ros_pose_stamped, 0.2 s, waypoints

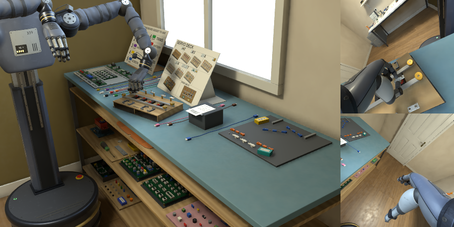R 435 73 1168, 0 0 -100, 100 0 0, 96, tips 15 -12 123, 21 106 124, 4 106 125, -13 107 122, -28 104 102. L 283 467 864, 0 0 -100, -28 96 0, 1, tips 18 -34 107, 19 -57 108, 7 -44 67, -10 -41 60, -22 -40 54. Base. Camera 1973 -337 1544, -79 47 -40, 53 85 -5
right_pose: {position: {x: 0.4352, y: 0.0733, z: 1.1677}, orientation: {x: -0.707, y: -0.707, z: 0.000, w: 0.000}}
right_gripper: {position: 0.0960}
right_thumb: {thumb_x: 0.0149, thumb_y: -0.0121, thumb_z: 0.1231}
right_index: {index_x: 0.0211, index_y: 0.1057, index_z: 0.1242}
right_middle: {middle_x: 0.0039, middle_y: 0.1063, middle_z: 0.1253}
right_ring: {ring_x: -0.0126, ring_y: 0.1067, ring_z: 0.1216}
right_little: {little_x: -0.0282, little_y: 0.1044, little_z: 0.1022}
left_pose: {position: {x: 0.2827, y: 0.4671, z: 0.8642}, orientation: {x: 0.143, y: -0.990, z: 0.000, w: 0.001}}
left_gripper: {position: 0.0014}
left_thumb: {thumb_x: 0.0179, thumb_y: -0.0339, thumb_z: 0.1066}
left_index: {index_x: 0.0187, index_y: -0.0568, index_z: 0.1085}
left_middle: {middle_x: 0.0066, middle_y: -0.0440, middle_z: 0.0674}
left_ring: {ring_x: -0.0098, ring_y: -0.0411, ring_z: 0.0602}
left_little: {little_x: -0.0216, little_y: -0.0400, little_z: 0.0544}
base: {forward: 0.0000, left: 0.0000, turn_left: 0.000}

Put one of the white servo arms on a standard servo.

right_pose: {position: {x: 0.4348, y: 0.0731, z: 1.1679}, orientation: {x: -0.707, y: -0.707, z: 0.000, w: 0.000}}
right_thumb: {thumb_x: 0.0149, thumb_y: -0.0120, thumb_z: 0.1231}
left_pose: {position: {x: 0.2829, y: 0.4671, z: 0.8608}, orientation: {x: 0.143, y: -0.990, z: 0.000, w: 0.000}}
left_gripper: {position: 0.0000}
left_thumb: {thumb_x: 0.0182, thumb_y: -0.0369, thumb_z: 0.1054}
left_index: {index_x: 0.0194, index_y: -0.0531, index_z: 0.1064}
left_middle: {middle_x: 0.0065, middle_y: -0.0441, middle_z: 0.0668}
left_ring: {ring_x: -0.0099, ring_y: -0.0410, ring_z: 0.0601}
left_little: {little_x: -0.0213, little_y: -0.0400, little_z: 0.0545}
